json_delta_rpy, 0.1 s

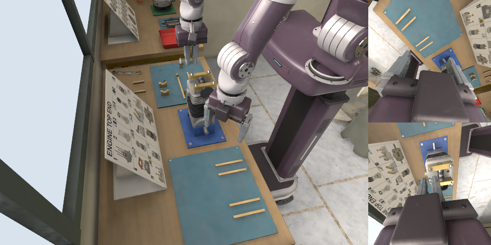R 427 -26 324, 0 -1 -100, -100 0 0, 15. L 398 268 282, 0 0 -100, 70 -72 0, 94. Base. Camera 587 657 787, -12 -65 -75, -98 21 -2

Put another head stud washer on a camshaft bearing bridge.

{"right": {"position": {"x": -1.6, "y": 16.9, "z": -6.4}, "grip": 0.14}}
